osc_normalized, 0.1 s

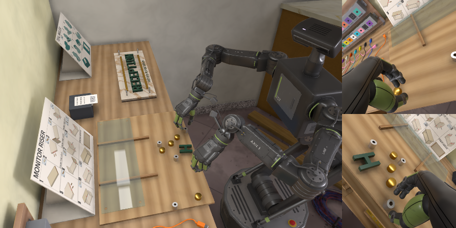R 519 -106 54, -1 0 -100, 94 33 -1, 33, tips 15 23 124, 23 70 126, 6 71 125, -10 40 66, -21 39 60. L 532 197 112, 0 0 -100, -97 -24 0, 18, tips 15 -30 124, 23 -63 126, 7 -63 125, -10 -40 66, -22 -39 59. Base. Camera 810 867 984, -17 -74 -65, -98 21 1

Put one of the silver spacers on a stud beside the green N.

[-0.004, 0.008, -0.033, 0.012, -0.018, 0.013, 0.32, 0.000, 0.000, 0.000, 0.000, 0.000, 0.000, 0.000, 0.000, 0.000, 0.000, 0.000, 0.000, 0.000, 0.000, 0.000, 0.000, 0.000, 0.000, 0.000, 0.000, 0.000, 0.62, 0.000, 0.000, 0.000, 0.000, 0.000, 0.000, 0.000, 0.000, 0.000, 0.000, 0.000, 0.000, 0.000, 0.000, 0.000, 0.000, 0.000, 0.000]
